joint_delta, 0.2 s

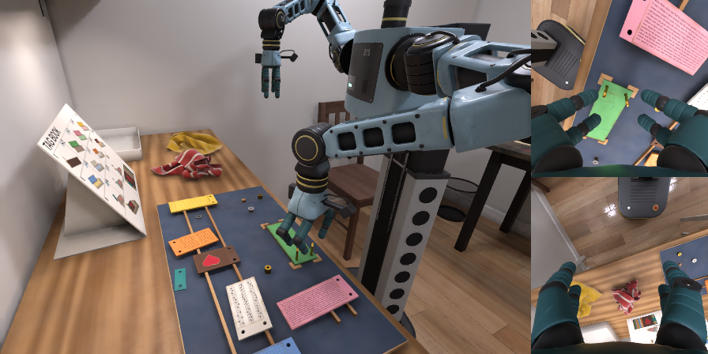R joints -15 136 29 129 -50 69 139, 353 -210 294, 0 0 -100, 0 100 0, 112, tips 19 -66 131, 19 66 131, -19 66 131, -19 -66 131. L joints 67 90 -94 130 -108 70 87, 322 338 63, 0 0 -100, 72 69 0, 49, tips 19 33 116, 19 -32 116, -19 -32 116, -19 32 116. Torso joints 724. Base. Camera 454 801 440, -8 -90 -43, -100 8 2

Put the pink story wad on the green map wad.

R503500502497504505498500 L498576499482527478723501t500499500i500500501m500500501r500500501 T497 B500500500
